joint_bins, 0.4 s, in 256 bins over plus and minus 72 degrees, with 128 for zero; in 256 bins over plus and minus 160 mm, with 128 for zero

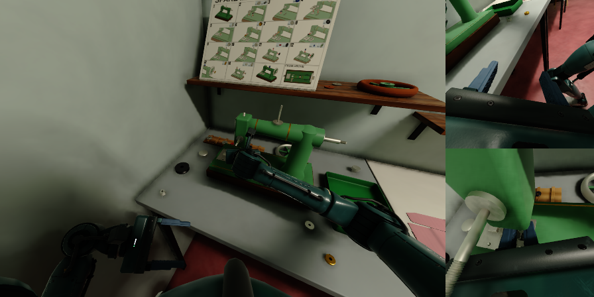R joints 56 18 -68 100 1 -81 -112, 594 -31 890, 89 1 -46, 1 -100 0, 12. L joints -21 13 14 134 -92 91 -94, 272 121 833, 15 -93 -33, -88 2 -47, 76. Torso joints 310. Base. Head 4 36. Camera 116 6 1253, 80 6 -59, 7 -100 0

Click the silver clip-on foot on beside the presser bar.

129 128 129 129 130 126 127 0 128 128 128 128 128 128 128 176 128 128 128 128 128 128
